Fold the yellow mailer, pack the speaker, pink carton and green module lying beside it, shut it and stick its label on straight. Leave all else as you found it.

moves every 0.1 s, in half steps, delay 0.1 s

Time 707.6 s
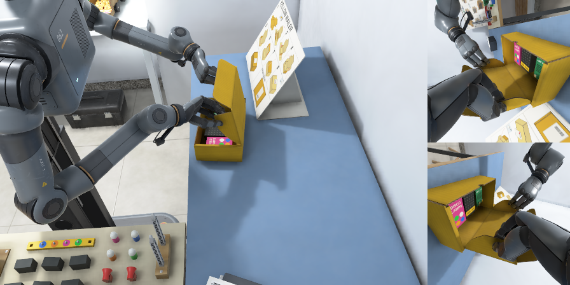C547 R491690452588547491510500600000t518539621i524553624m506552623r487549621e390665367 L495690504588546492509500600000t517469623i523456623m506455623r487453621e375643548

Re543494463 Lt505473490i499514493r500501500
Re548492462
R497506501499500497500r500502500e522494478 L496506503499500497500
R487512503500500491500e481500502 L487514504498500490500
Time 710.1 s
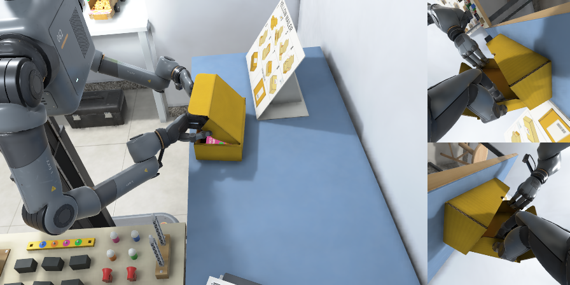C547 R482701453599508491509500600000t518539621i524553624m506552623r487550621e398663359 L486702505599509491509500600009t517475623i524451624m506448623r487448620e364658520

Lt500504501i502480500m500486502r499490500
Lt500499500i501491500m500492501r499490501
Lt500496500i500500501
Lt500496500m500498500
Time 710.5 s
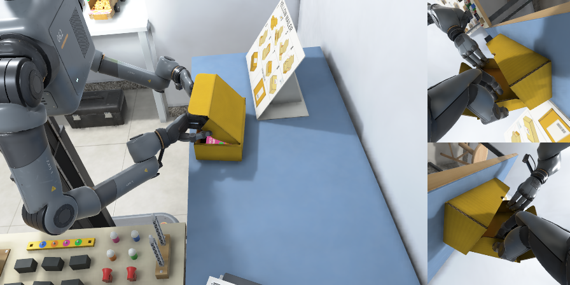C547 R482701453599508491509500600000t518539621i524553624m506552623r487550621e398663359 L486702505599509491509500600029t517478623i525432624m506434624r486435621e364658520

Rt505522490m500496498r500500501 Lt500496500
Lt500499500i500499500m500498500r500498500
L483498507t500505500i501494500m500493500r499493500
Rt504521491i499483492m500497499r500498498 L455496513t500511500i501488500m500488500r499489500
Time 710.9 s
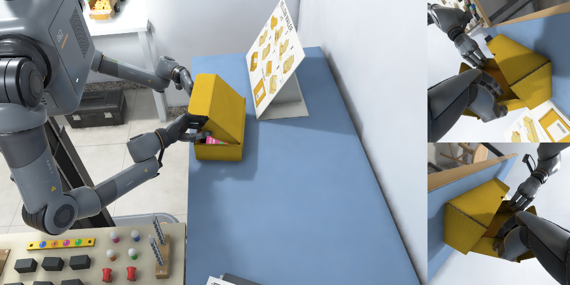C547 R482701453599508491509500600000t518539621i524553624m506552623r487551623e398663359 L485702505599509491509500600029t517476624i526431625m506431624r485430621e363658521

L444494528t500516500i501485500m500484500r499485500
L448492546t500517500i502484500m500483500r499484500
Rm500496498r500497499 L465490561499500502500m500489500
L483488570500498504500
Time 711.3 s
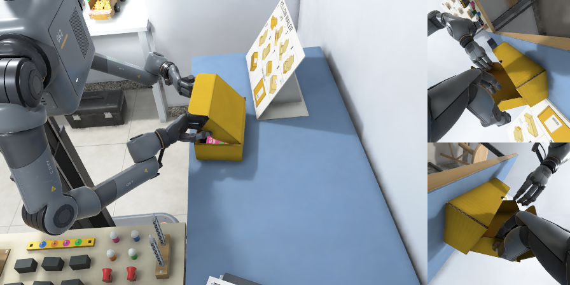C547 R482702453599509491509500600000t518539621i524553624m506552623r487550622e398663359 L474700514599510491509500600066t517494624i527412625m506411625r484412621e355653523

L498486566499494511500
L512482553498490517500
Rt504522490i499482491r500499500 L522480536500488522500
L528478521499486529500
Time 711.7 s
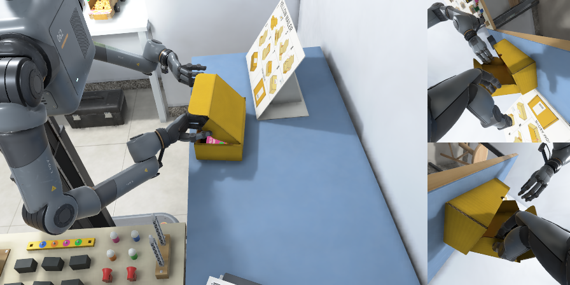C547 R482702453599509491509500600000t518539621i524553624m506552623r487550622e398663359 L475696526598522497502501600070t517497624i527411625m506410625r484411621e354648530

L529476513500484531500
Rr500500499 L530476511500482531500
L530478508497482532500
L529478505495482531500
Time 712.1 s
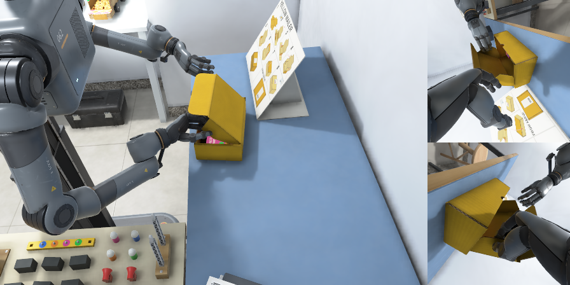C547 R482702453599508491509500600000t518539621i524553624m506552623r487551622e398663359 L482692529589545510489501599070t517497624i527411625m506410625r484411621e357640542

Rt505522490r500498499 L524476501495482529500
L518474491493480528500
L512472481491478527500
Rr500499500 L508470475489476526500
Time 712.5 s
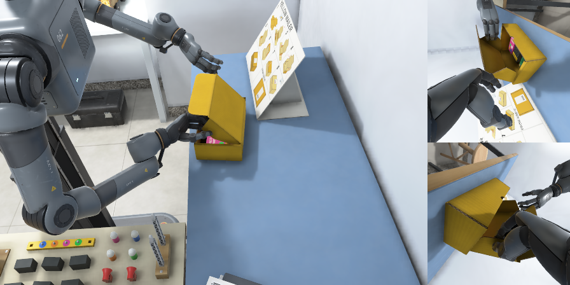C547 R482702453599508491509500600000t518539621i524553624m506552623r487550621e398663359 L485687528575563520472502596070t517497624i527411625m506410625r484411621e365624557

L507470472487476525500
L505470471487476525500
L504472470487476525500
L505472469488476523500
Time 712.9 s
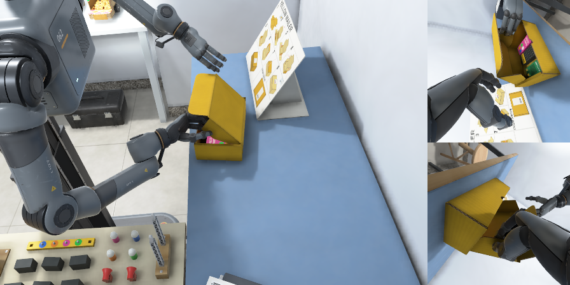C547 R482702453599508491509500600000t518539621i524553624m506552623r487551622e398663359 L486681522557578526454504589070t517497624i527411625m506410625r484411621e383599568

L507472472488476523500
L505472476488476523500
Rr500500501 L504474470488474523500
L501480462487474522500
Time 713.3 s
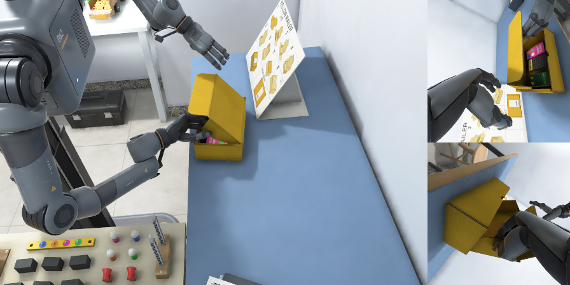C547 R482702453599508491509500600000t518539621i524553624m506552623r487551622e398663359 L487675516538588528437503577070t517497624i527411625m506410625r484411621e395585568

L497490452486474520500
Rt504521491m500497499r500497498 L494496441485474517500
L493500434485472517500
Rt504522490r500500499 L492502431484472514500
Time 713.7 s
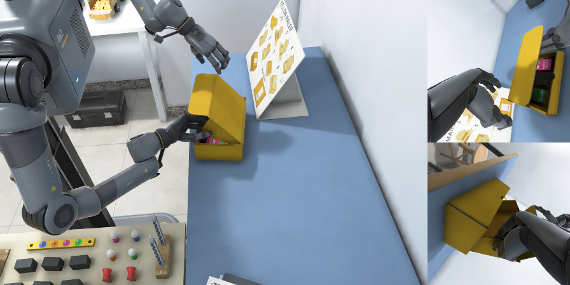C547 R482702453599509491509500600000t518539621i524553624m506552623r487550622e398663359 L485674503519595523421501562070t517497624i527411625m506410625r484411621e401593568

L493504429483472512500
Rr500498499 L493504429482470513500
L493504429484470514500
L493504429485472512500
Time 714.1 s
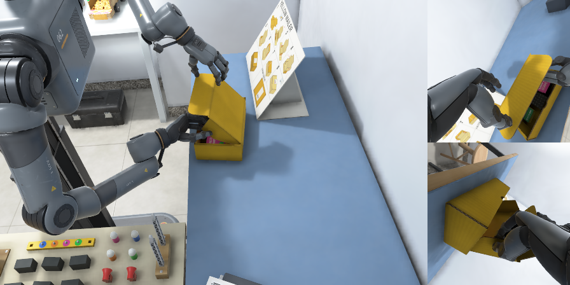C547 R482702453599509491509500600000t518539621i524553624m506552623r487550622e398663359 L483675487505599513410499543070t517497624i527411625m506410625r484411621e409609565

L493504429483472512500
L492504431482470513500
L494504450488478510500
L497504479
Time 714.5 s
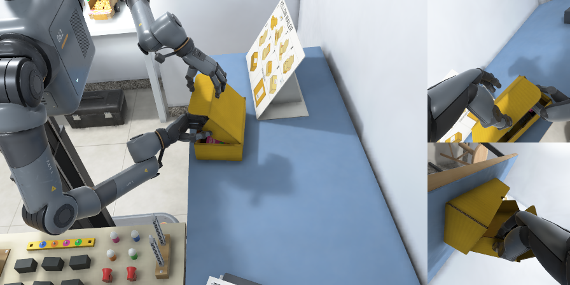C547 R482702453599509491509500600000t518539621i524553624m506552623r487550622e398663359 L481676473495600502403495524070t517497624i527411625m506410625r484411621e417624558

Rt505522490m500496498r500499500
hold
hold
Rt505523490r500500501
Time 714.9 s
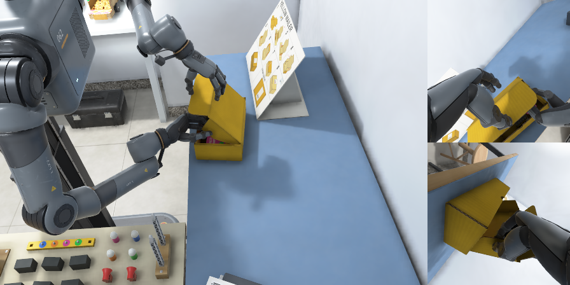C547 R482702453599508491509500600000t518539621i524553624m506552623r487551622e398663359 L481676472495600502403495523070t517497624i527411625m506410625r484411621e417624558

hold
Rr500502500 L504500500
Rt504521490m500497499r500497498
hold
hold
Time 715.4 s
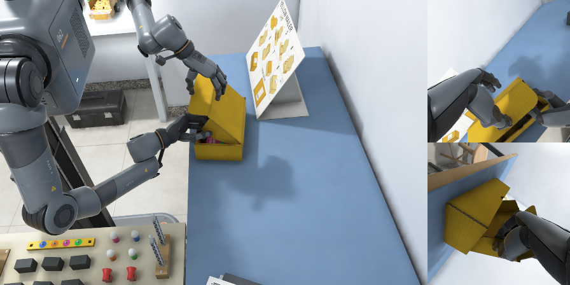C547 R482702453599508491509500600000t518539621i524553624m506552623r487550622e398663359 L481676472495600502403495523070t517497624i527411625m506410625r484411621e417624558

Rt503516494i499487494r500499499 L506518501501500507500
Rt501505499i500496499m500499500r500500499 L510534503501500512500
Rt500499500i500501500m500501500r500501500 L510526503501500507500
R497502501
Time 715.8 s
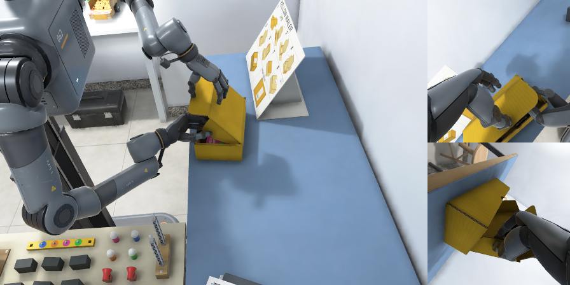C547 R482702453599509491509500600000t518537622i524554624m506553624r487551621e398663359 L483681473490599502403490523070t517497624i527411625m506410625r484411621e419626557

R473498500m500501500r500501500
R446494495t501500500i500501500m500502500r500502500
R435490478t500496500i501506500m500506500r500505500 Lt499499500
R442488460t500487500i501513500m500513500r499514499
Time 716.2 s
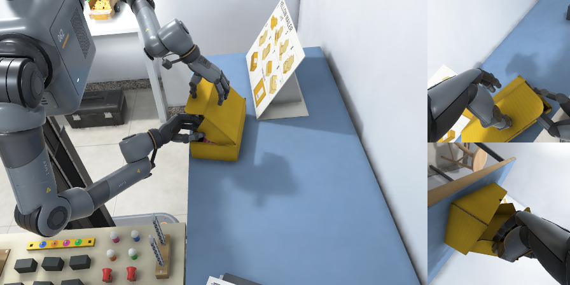C547 R473701451599509491509500600004t518535622i524556624m506556624r487555622e392662355 L483681473490599502403490523070t517497624i527411625m506410625r484411621e419626557

R460488442501502503500t499482501i502518501m500518501r498523498e465470449
R479488431501502507500t499480502i502521501m500520500r498522498e471464443
R498488432502502514500t499481501i502523499m500522498r498519500e480464447
R515486443504502520500t500482501i502525498m500522498r499516500e483468458 Lt500499500
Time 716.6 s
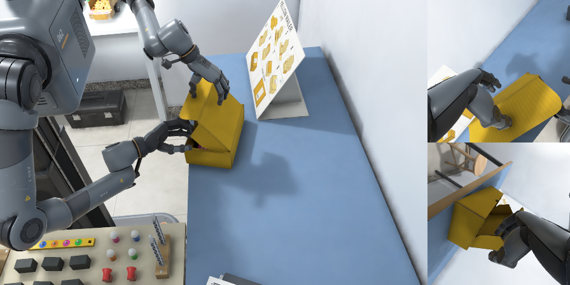C547 R467698438598516491510500600053t517513624i527582625m506582624r484581621e386654344 L483681473490599502403490523070t516497623i527411625m506410625r484411621e419626557

R533486456503502526500t500482500i503526497m500526497r499517500e477480479 L497506501502500501500
R543486468502504532500t500489500i501514499m500521497e467494504 L493512501501500503500
R546486476504504531500i500500501m500510499e461506523 L493516501
R544480480506504528500i499492502m500494502r500501500e490504511 L490518502501500503500t500501500
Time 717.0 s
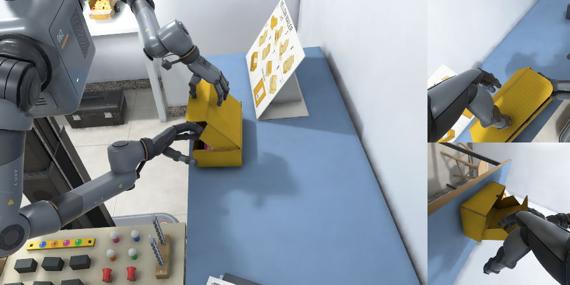C547 R476696429592537489511501599094t517496624i529604623m506609621r483597621e380652343 L482682473488599503403488523069t516495623i527411625m506410625r484411621e419626556

R542486483505504530500m500489503e547496477 L490514502
R548496484505502534500i499494501m500490502 L493516501501500503500
R555500489506502537500m500494501r500499500 L491520500t500501500
R556504495505504538500i500499500 L493520501501500503500i500503500
